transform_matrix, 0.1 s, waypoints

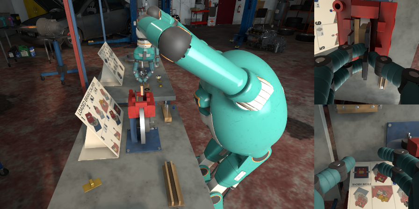R 357 -240 374, 0 0 -100, 0 100 0, 30, tips 0 -24 146, 12 22 146, -12 22 146. L 430 -43 354, 8 0 -100, -100 1 -8, 0, tips 0 8 145, 12 -8 147, -12 -8 146. Base. Camera 457 783 686, -10 -86 -49, -99 11 -1
right matrix: -1.000 0.002 0.000 0.357 0.002 1.000 0.000 -0.240 0.000 0.000 -1.000 0.374; gripper: 0.030; thumb: 0.000 -0.024 0.146; index: 0.012 0.022 0.146; middle: -0.012 0.022 0.146
left matrix: -0.006 -0.997 0.081 0.430 -1.000 0.006 0.004 -0.043 -0.005 -0.081 -0.997 0.354; gripper: 0.000; thumb: 0.000 0.008 0.145; index: 0.012 -0.008 0.147; middle: -0.012 -0.008 0.146
base: 0.000 0.000 0.000

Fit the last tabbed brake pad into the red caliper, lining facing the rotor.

right matrix: -1.000 0.002 0.000 0.357 0.002 1.000 0.001 -0.240 0.000 0.001 -1.000 0.374; gripper: 0.029; thumb: 0.000 -0.023 0.145; index: 0.012 0.023 0.146; middle: -0.012 0.023 0.146
left matrix: -0.007 -0.997 0.083 0.430 -1.000 0.007 0.002 -0.043 -0.003 -0.083 -0.997 0.355; thumb: 0.000 -0.015 0.131; index: 0.012 0.012 0.137; middle: -0.012 0.010 0.137
